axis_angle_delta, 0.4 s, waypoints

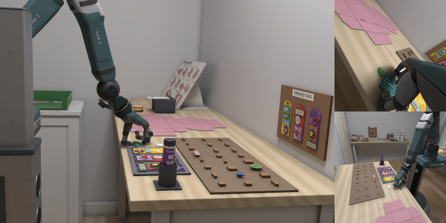R 220 -414 -9, 0 0 -100, 33 -94 0, 25, tips 17 19 107, 16 75 108, 6 44 68. Base. Camera -1068 -301 343, 97 -16 -17, -16 -99 4

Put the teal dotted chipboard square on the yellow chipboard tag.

position: -1.3 -0.5 3.3; rotation: 0.00 0.05 -1.00 1.8; gripper: 2.1; thumb: 0.0 0.2 -0.1; index: 0.0 -0.2 0.0; middle: 0.0 0.0 -0.1
base: 0.0 0.0 0.0
